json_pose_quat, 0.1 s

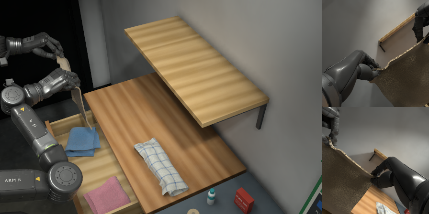R 503 80 996, 70 18 -69, 67 17 72, 0, tips 15 36 125, 24 51 126, 7 51 126, -10 43 56, -22 42 51. L 502 269 1005, 70 -17 -69, -67 17 -72, 0, tips 16 -37 125, 24 -51 126, 2 -48 126, -10 -43 56, -22 -42 51. Base. Camera 348 -911 1771, 32 66 -68, 89 -45 -1
{"right": {"position": [0.503, 0.080, 0.996], "rotation": [0.242, 0.564, 0.726, 0.309], "gripper": 0.000, "thumb": [0.015, 0.036, 0.125], "index": [0.024, 0.051, 0.126], "middle": [0.007, 0.051, 0.126], "ring": [-0.010, 0.043, 0.056], "little": [-0.022, 0.042, 0.051]}, "left": {"position": [0.502, 0.269, 1.005], "rotation": [0.242, -0.568, 0.724, -0.307], "gripper": 0.000, "thumb": [0.016, -0.037, 0.125], "index": [0.024, -0.051, 0.126], "middle": [0.002, -0.048, 0.126], "ring": [-0.010, -0.043, 0.056], "little": [-0.022, -0.042, 0.051]}, "base": [0.000, 0.000, 0.000]}

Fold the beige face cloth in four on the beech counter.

{"right": {"position": [0.504, 0.080, 0.983], "rotation": [0.237, 0.566, 0.729, 0.303], "thumb": [0.017, 0.057, 0.117], "index": [0.021, 0.040, 0.121], "middle": [0.006, 0.041, 0.120], "ring": [-0.011, 0.042, 0.056], "little": [-0.021, 0.042, 0.051]}, "left": {"position": [0.503, 0.269, 0.993], "rotation": [0.239, -0.569, 0.727, -0.301], "thumb": [0.017, -0.058, 0.118], "index": [0.022, -0.041, 0.122], "middle": [0.005, -0.039, 0.120], "ring": [-0.010, -0.042, 0.056], "little": [-0.021, -0.041, 0.051]}}
